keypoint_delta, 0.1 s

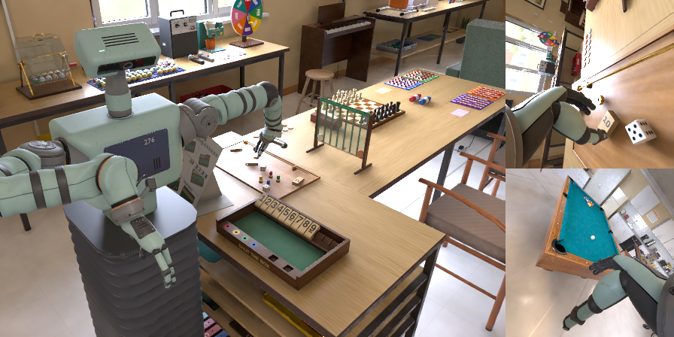R -185 592 632, 0 100 0, 68 0 -73, 81, tips 13 -10 103, 20 89 104, 5 90 105. L 33 905 1710, -39 92 0, 3 1 -100, 38, tips 13 -14 105, 20 -64 106, 5 -65 106. Base. Camera 973, 1 50 87, 100 -1 0

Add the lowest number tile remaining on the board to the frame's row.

R500500500499499500499499500t500500500i500500500m500500500 L496523512497497499498499499t500500500 B500500500
